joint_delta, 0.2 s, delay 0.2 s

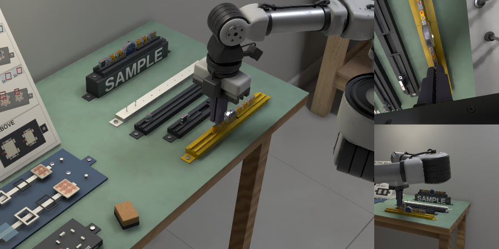R joints 89 96 -79 133 101 -94 -31, 557 -130 879, 0 -1 -100, -97 24 -1, 2. Torso joints 547. Camera 227 855 1688, 29 -72 -63, -90 -42 7

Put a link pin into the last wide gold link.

R500495490502490504501498
